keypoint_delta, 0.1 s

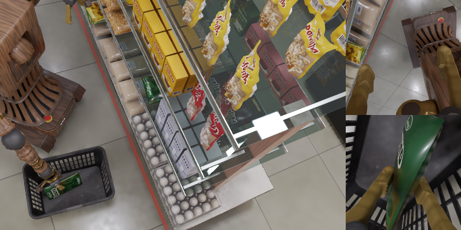R -299 1911 421, 23 97 -10, -51 20 84, 29. L -224 1191 1011, 0 100 0, -36 0 -93, 100. Camera 2030, 15 90 42, 99 -17 0

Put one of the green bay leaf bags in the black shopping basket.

R500500500521492466480509533 L500500500500499500500499500
